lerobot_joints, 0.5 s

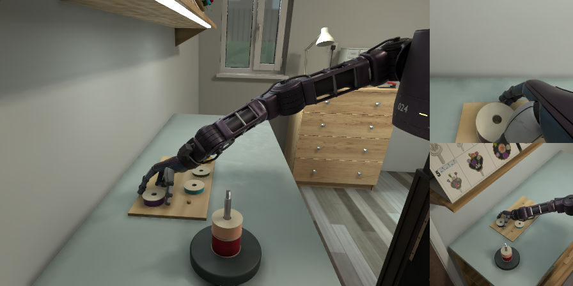R joints 70 6 -92 38 -142 36 -74, 721 -15 25, 30 46 -84, 83 -55 0, 76, tips 13 -5 105, 20 83 106, 6 84 105, -8 34 56, -18 33 50. Torso joints 733. Base. Camera 592 550 397, -4 -93 -37, -100 3 2
{"j1.pos": 69.5, "j2.pos": 6.0, "j3.pos": -91.7, "j4.pos": 38.4, "j5.pos": -142.2, "j6.pos": 35.8, "j7.pos": -73.9, "grip.pos": 95, "thumb_x.pos": 12.8, "thumb_y.pos": -5.2, "thumb_z.pos": 104.5, "index_x.pos": 20.0, "index_y.pos": 83.2, "index_z.pos": 105.7, "middle_x.pos": 5.7, "middle_y.pos": 84.0, "middle_z.pos": 105.5, "ring_x.pos": -8.0, "ring_y.pos": 33.8, "ring_z.pos": 55.7, "little_x.pos": -17.6, "little_y.pos": 32.5, "little_z.pos": 50.0, "t1.pos": 732.7, "forward.pos": 0.0, "left.pos": 0.0, "turn_left.pos": 0.0}

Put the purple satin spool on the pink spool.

{"j1.pos": 69.5, "j2.pos": 5.7, "j3.pos": -91.7, "j4.pos": 37.9, "j5.pos": -142.1, "j6.pos": 35.7, "j7.pos": -74.2, "grip.pos": 76, "thumb_x.pos": 12.9, "thumb_y.pos": 3.6, "thumb_z.pos": 104.6, "index_x.pos": 20.0, "index_y.pos": 76.5, "index_z.pos": 105.8, "middle_x.pos": 4.9, "middle_y.pos": 75.6, "middle_z.pos": 105.3, "ring_x.pos": -8.0, "ring_y.pos": 33.9, "ring_z.pos": 55.8, "little_x.pos": -17.4, "little_y.pos": 32.5, "little_z.pos": 50.0, "t1.pos": 732.7, "forward.pos": -0.2, "left.pos": 0.2, "turn_left.pos": 0.0}
